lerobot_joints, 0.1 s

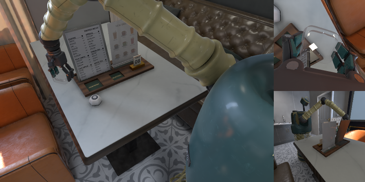R joints 129 -1 -26 85 26 -48 66, 833 -449 122, 4 -4 -100, 98 -18 4, 88. Torso joints 530. Base. Camera 304 289 718, 12 -74 -67, -99 -14 -2
{"j1.pos": 129.4, "j2.pos": -1.0, "j3.pos": -26.4, "j4.pos": 85.4, "j5.pos": 26.1, "j6.pos": -47.5, "j7.pos": 66.4, "grip.pos": 78, "t1.pos": 529.7, "forward.pos": 0.0, "left.pos": 0.0, "turn_left.pos": 0.0}

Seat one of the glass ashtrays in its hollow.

{"j1.pos": 135.3, "j2.pos": -1.3, "j3.pos": -22.3, "j4.pos": 95.3, "j5.pos": 21.7, "j6.pos": -41.1, "j7.pos": 53.3, "grip.pos": 64, "t1.pos": 529.8, "forward.pos": 0.0, "left.pos": 0.0, "turn_left.pos": 0.0}
